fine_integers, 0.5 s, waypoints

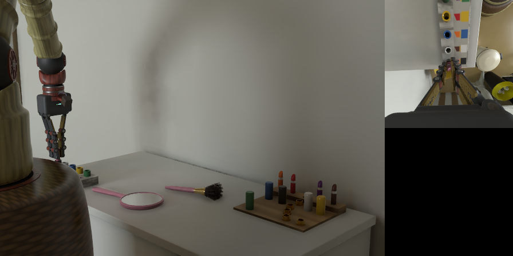R 482 569 69, 1 0 -100, -100 0 -1, 11. Base. Camera -308 -874 477, 67 71 -21, 73 -69 -1
48196,56899,6898,-22252,22168,-104,1059,0,0,0

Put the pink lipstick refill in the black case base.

48234,56902,6622,-22252,22165,-113,2580,-7,7,2
